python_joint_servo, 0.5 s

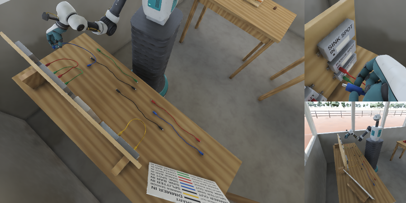R joints 35 15 100 -11 -103 92, 565 -381 296, 56 20 -80, 4 -97 -22, 2, tips 18 34 106, 18 58 108, 7 45 63, -10 43 56, -22 42 51. Torso joints 427. Base. Camera 892 315 1009, -39 -8 -92, -44 89 11
arm.servo_j([0.618, 0.255, 1.748, -0.189, -1.805, 1.612])
arm.gripper.move(0.002)
arm.move_thumb(0.018, 0.034, 0.106)
arm.move_index(0.018, 0.058, 0.108)
arm.move_middle(0.007, 0.045, 0.063)
arm.move_ring(-0.010, 0.043, 0.056)
arm.move_little(-0.022, 0.042, 0.051)
torso.move(0.427)
base.move(0.000, 0.000, 0.000)

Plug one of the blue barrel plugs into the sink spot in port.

arm.servo_j([0.784, 0.320, 1.355, -0.124, -1.822, 1.754])
arm.gripper.move(0.000)
arm.move_thumb(0.019, 0.041, 0.102)
arm.move_index(0.020, 0.050, 0.104)
arm.move_little(-0.021, 0.041, 0.051)
